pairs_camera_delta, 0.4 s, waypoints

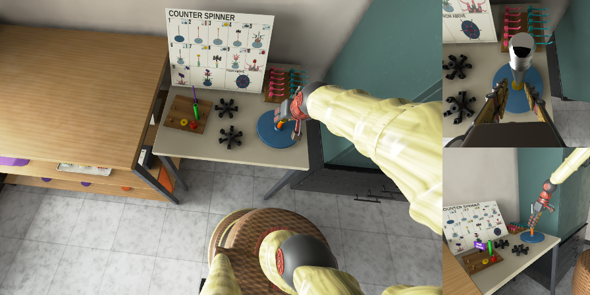R 237 -113 745, 5 0 100, 100 8 -5, 40. Base. Camera 738, 0 -42 -91

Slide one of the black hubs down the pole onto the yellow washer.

position x=-69 y=-2 z=-7 rotation rx=+1.0 ry=+1.2 rz=+2.8 grip=-3 | base forward=+0 left=+0 turn_left=+0.0
